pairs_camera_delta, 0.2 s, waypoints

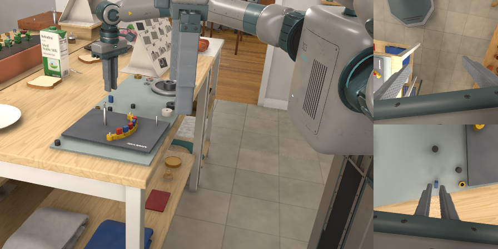R -273 -135 1319, -7 89 45, -54 34 -77, 19. L -11 -58 582, -7 89 45, 9 46 -88, 128. Base. Camera 565, 7 -89 -45

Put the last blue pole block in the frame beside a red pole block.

R: position x=-1 y=+3 z=+1 rotation rx=+0.0 ry=-0.1 rz=+0.1 | L: position x=+0 y=+0 z=+0 | base forward=+0 left=+0 turn_left=+0.0
